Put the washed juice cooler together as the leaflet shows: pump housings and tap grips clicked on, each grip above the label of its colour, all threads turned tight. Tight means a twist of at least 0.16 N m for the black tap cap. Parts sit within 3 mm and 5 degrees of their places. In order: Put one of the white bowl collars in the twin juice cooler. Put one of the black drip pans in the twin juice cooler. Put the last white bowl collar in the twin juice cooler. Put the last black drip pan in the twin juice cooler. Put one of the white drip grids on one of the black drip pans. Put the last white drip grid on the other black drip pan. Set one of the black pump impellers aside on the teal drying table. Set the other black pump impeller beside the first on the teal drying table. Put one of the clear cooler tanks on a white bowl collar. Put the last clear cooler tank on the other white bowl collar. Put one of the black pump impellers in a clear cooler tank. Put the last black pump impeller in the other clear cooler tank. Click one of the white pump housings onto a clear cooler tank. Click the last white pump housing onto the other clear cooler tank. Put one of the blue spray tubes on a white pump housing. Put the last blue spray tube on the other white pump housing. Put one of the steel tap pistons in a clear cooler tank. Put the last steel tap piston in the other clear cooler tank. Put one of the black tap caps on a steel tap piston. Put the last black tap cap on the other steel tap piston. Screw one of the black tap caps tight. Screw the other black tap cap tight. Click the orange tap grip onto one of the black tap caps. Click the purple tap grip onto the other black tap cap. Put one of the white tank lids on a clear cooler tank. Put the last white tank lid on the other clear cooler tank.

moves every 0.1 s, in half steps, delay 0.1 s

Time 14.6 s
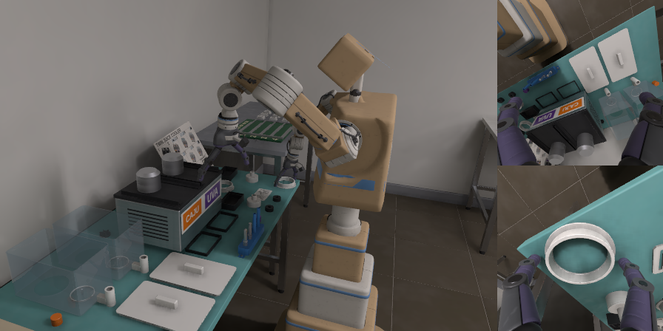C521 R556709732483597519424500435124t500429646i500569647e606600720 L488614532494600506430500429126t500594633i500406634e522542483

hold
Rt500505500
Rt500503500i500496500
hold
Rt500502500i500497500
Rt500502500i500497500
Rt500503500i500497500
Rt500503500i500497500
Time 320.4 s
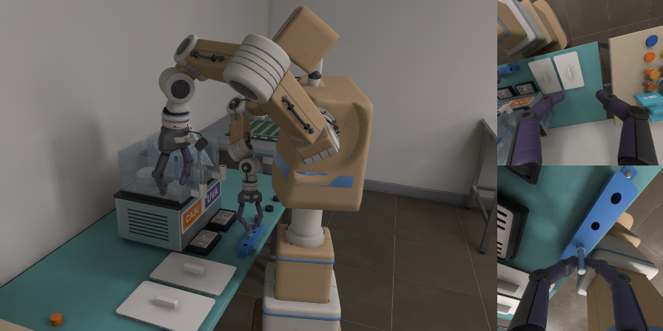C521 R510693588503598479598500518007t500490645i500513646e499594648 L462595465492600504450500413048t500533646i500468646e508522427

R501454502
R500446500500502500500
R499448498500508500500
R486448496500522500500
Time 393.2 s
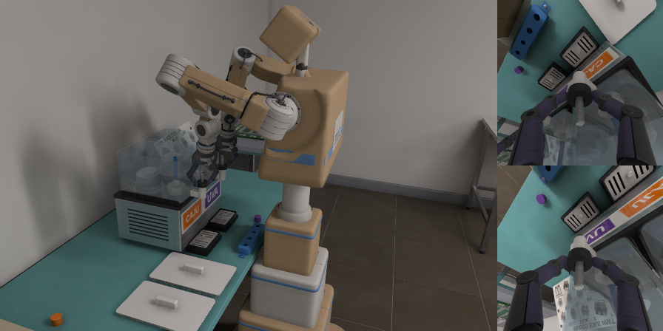C521 R480646628487596526411501454034t500474646i500524646e499547650 L465647584487596525411500454034t500525646i500475646e456542531

Lt500495498i500510497
Rt500510497i500488496 Lt500497499i500505498
Rt500509498i500488497 Lt500498500i500505499
L503496500t500497500
Lt500495499i500508498
R502498499
Ri500489497
Ri500490497 Lt500496499i500507499
R502498499500498500500t500504499i500495499 Lt500498499i500503499
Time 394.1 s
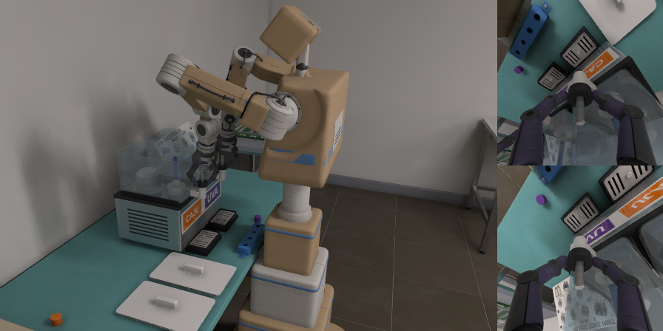C521 R480646628487596525411501454034t500474646i500524646e499547650 L465647584487596525411500454035t500526646i500474646e456542531

R502498499500494500500t500501500i500499500 L503496500500496500500t500499500i500499500
R503498500498476501500t500498500i500502500 L503496500500476500500t500502500i500498500
R506498501498448501500t500497500i500504500 L506498501500448500500t500504500i500497500e514494540
R505498503500418500500 L507498502500418500500t500503500
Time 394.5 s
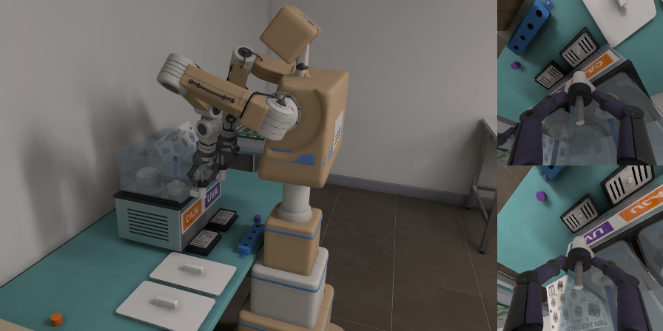C521 R480646628484596523418500442038t500471646i500525646e499546651 L465647584485596523418501443039t500527646i500472647e456542533

R505498506500398500500 L505498506499398498500
R505498506500388500500e516486569 L505498506499388498500t500501500
R505498506500386500500e521492581 L504496505498384501500
R504496505500392500500i500501500e524500585 L504496505500390503500
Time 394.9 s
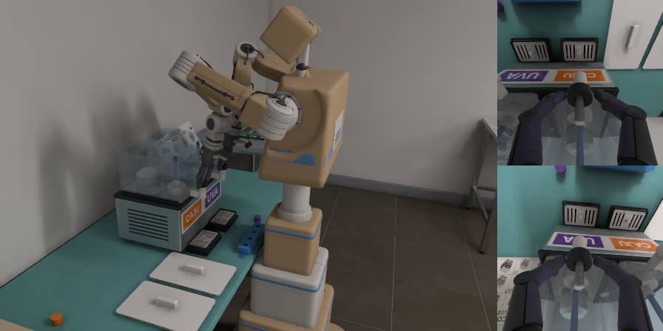C521 R481647628473596506480501402043t500470646i500528646e502543661 L465647585474596506479501402043t500530646i500471647e462541547

R502496503500404500500 L502498503500404503500
R501498502500434500500 L503498500500434500500
R502498499500468500500 L502498499500468500500
hold
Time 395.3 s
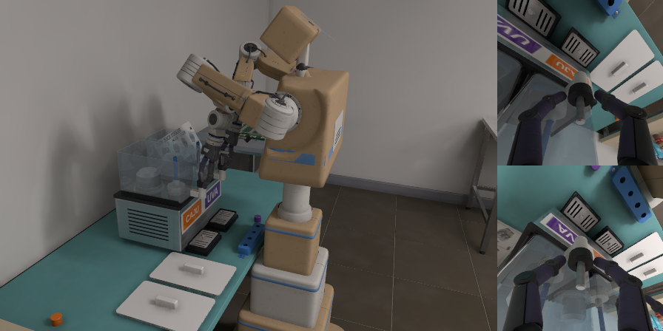C521 R481646629474596490539500408043t500470646i500529646e506544676 L465646585475596489539500408043t500531646i500471647e466544555

hold
R502496499500500500500
R502498499
hold
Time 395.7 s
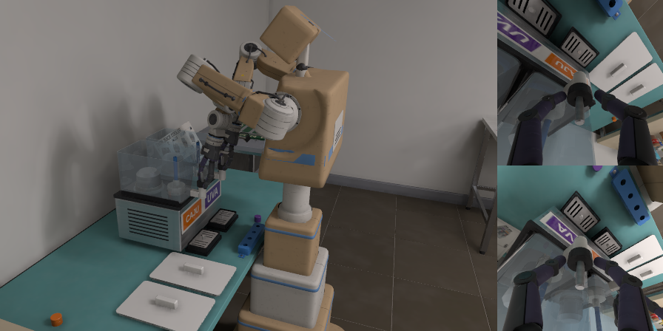C521 R481646629474596489540500408043t500470646i500529646e507544677 L465646585475596489540500408043t500531646i500471647e466545556

Rt500503499i500497499 Lt500497499i500505499
Rt500514496i500482495 Lt500486496i500519494
R503496498500512500500t500504499i500496499 L502498496500512500500t500496499i500505499
R503496498500530500500t500513497i500481495 L502498496500530500500t500487497i500520494e498488491
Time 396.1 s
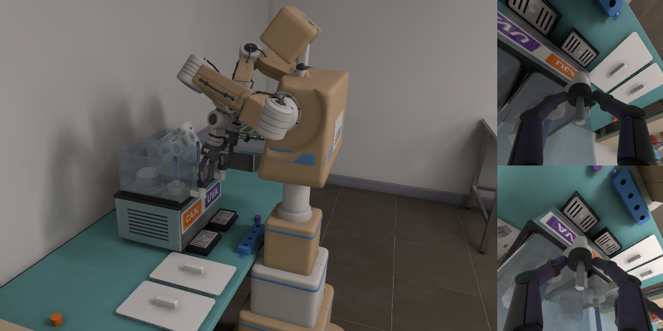C521 R481647629474596489539500408035t500474645i500526645e507544677 L465647585474596490539500408034t500526645i500475646e466545556

R502496496500558500500t500522492i500468487e485492456 L502496496500558500500t500483495i500527490
R502498493500590500500t500523491i500465485 L502498493500590500500t500482494
R501498492500612500500t500522492i500467486 L501498492502612499500t500482494
R499498493500620500500t500519493i500471489 L499498493502618499500t500484495i500523492e466490428
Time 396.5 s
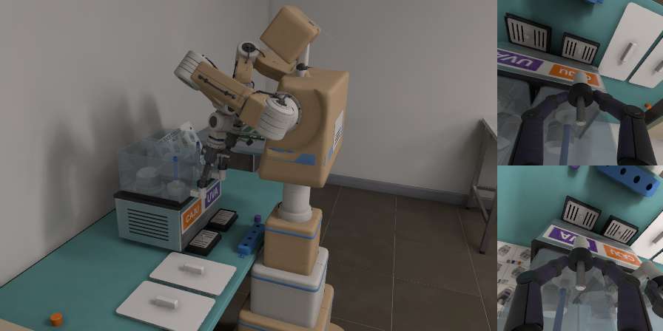C521 R481647628472596503488500401033t500475645i500525645e503543668 L465647585473596504487500401032t500526645i500477645e465542552

R499496493500620500500t500517494i500474491 L499498493500618500500t500485496i500521493
R498496494501620502500t500515495i500477492e487516439 L498496494500618500500t500487496i500519494
R498498494501592502500t500514496i500479493 L498498497500590500500i500518494
R500498497500548500500t500513496i500481494 L499498498501548502500t500489497i500517495
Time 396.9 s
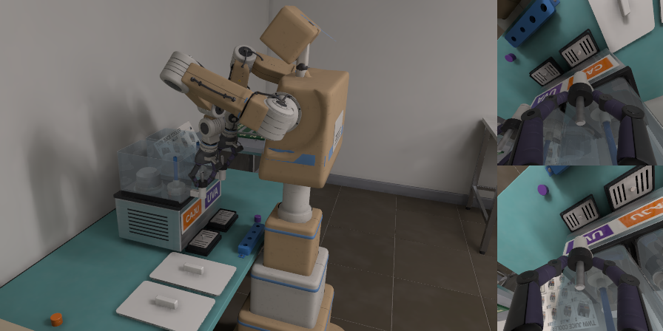C521 R480647628484596524417500444034t500474645i500524646e500546653 L465647584485596523417501444033t500525645i500476646e458541536

Rt500513496i500483495 Lt500490497i500516495
Rt500513496i500484495 Lt500491498i500515496
Rt500512497i500485496
R502498499500498500500t500506499i500492498 L503498500500498500500t500496499i500507498
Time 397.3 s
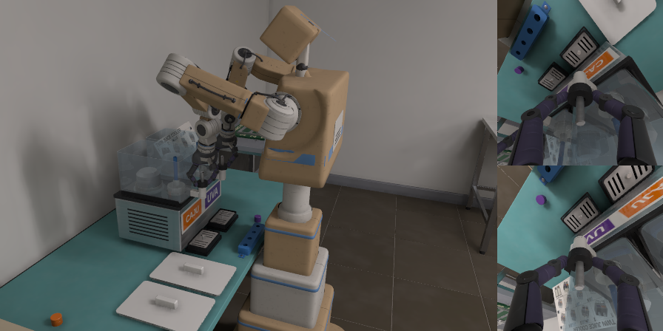C521 R480647628487596525411500454034t500474646i500524646e499547651 L465647584488596525411500454033t500525645i500475646e456542531

R502498499500494500500t500500499i500499500 L503498500500494500500t500500499i500501500
R503498500500476500500t500498500i500502500 L503498500500476500500t500502500i500498500
R504498502500446500500t500498500i500503500 L504498502500448500500t500503500i500497500
R505498503500418500500 L505498503500420500500e524492563
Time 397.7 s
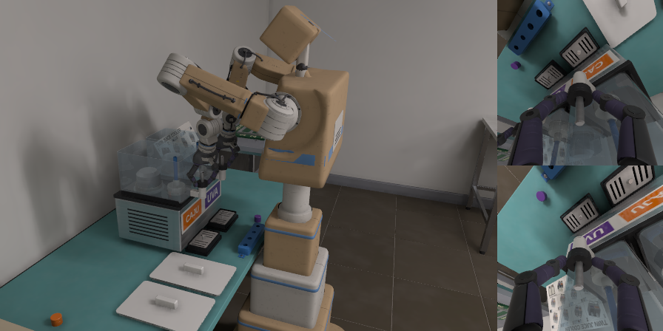C521 R480647628484596523418501442038t500472646i500526646e499546651 L465647584485596523418501443037t500527645i500473646e456542533

R505496506498398501500t500499500 L507498505498398501500t500501500
R505496506498390501500e517484566 L505496506497388500500
R505498506500384500500i500501500e521490578 L503496508500382500500
R504498505500390500500i500501500e525498583 L502498503501390502500i500499500
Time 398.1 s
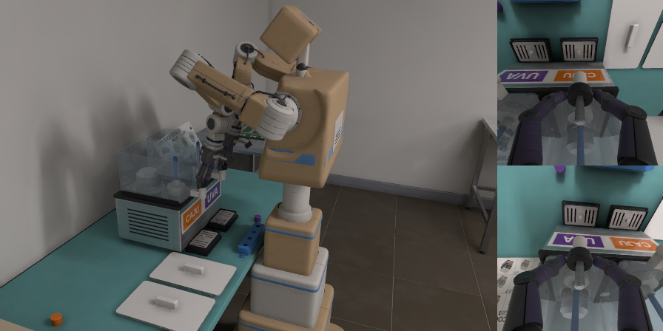C521 R481647628473596506481500402041t500470646i500528646e502543661 L465647585474596506480500402040t500529645i500472646e462541547

R501498502500406500500i500502500 L502498503500406500500t500501500
R500496500500432500500 L503498500500432500500
R502498499500468500500 L503498498500468500500
L502498496
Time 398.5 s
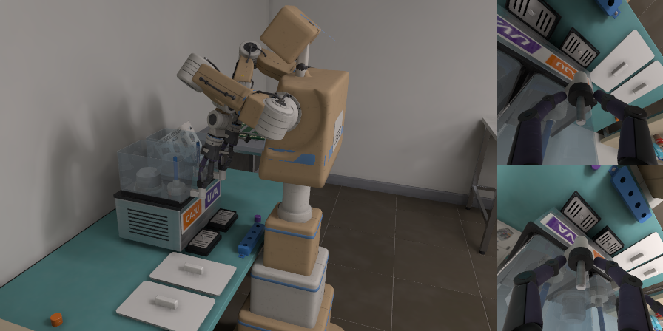C521 R480647629474596489539500408043t500470646i500529646e506543675 L465647585475596490539500408042t500529645i500471646e466544555

hold
R502496499
hold
hold
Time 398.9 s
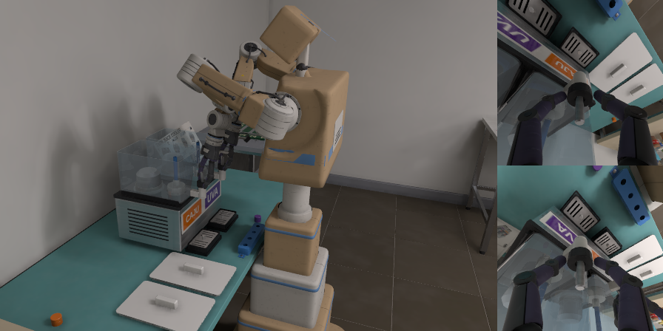C521 R481646629474596489540500408043t500470646i500529646e507543676 L465647585475596489540500408042t500530645i500471646e466544556

hold
L500498497
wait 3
Rt500505500i500496500 Lt500496500i500504500
R503498498500504500500 L503498498500504500500
R502498496500520500500 L503498498500520500500i500504500
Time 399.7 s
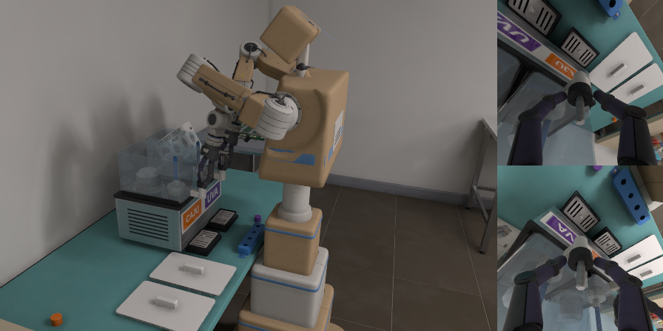C521 R481646629474596489540500408040t500472646i500528646e507543677 L465647585475596490539500408039t500528645i500472646e466544556

R502498496500542500500t500503499i500494499 L502498496501542502500t500494499i500510498
R503498495500576500500t500511496i500482495 L501498494501574502500t500486496i500522493e490484475
R502498493500604500500t500518493i500473490 L499498493500604500500t500480493i500530488
R501496492502618499500t500516494i500476491e477498413 L499498493500618500500t500483494i500525490
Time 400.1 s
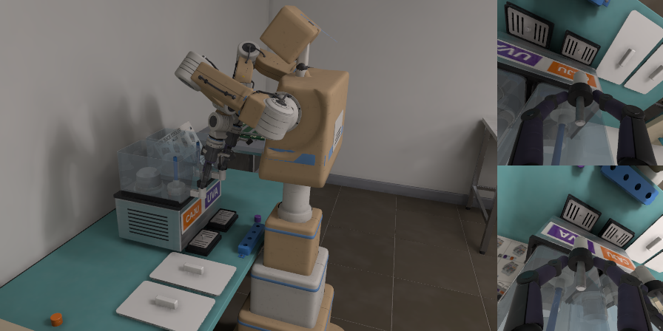C521 R481647629472596500499500400034t500475645i500526646e504543670 L465647585473596501498500400034t500526646i500476646e465543553

R498496491500618500500t500516495i500477492 L499498493500618500500t500485495i500522492
R498496494501618502500t500514496i500480494 L498496494500618500500t500487497i500519494e464498413
R498496494501608502500t500513496i500482494 L498496494500608500500t500489497i500517495
R499496496500570500500t500512496i500484495 L499496496500568500500t500490498i500515496
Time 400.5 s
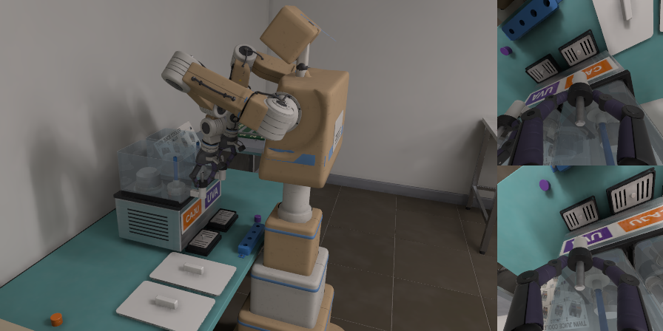C521 R480647628483596522423500436034t500475646i500524646e500545654 L465647585483596521422500437033t500525645i500475646e458541538

R502496499500526500500t500512497i500486496 L502498499500524500500t500492498i500514496
Rt500511497i500487496 L503498500500504500500t500493498i500512496
Lt500495498i500510497
Rt500510498i500488497 Lt500495499i500508498
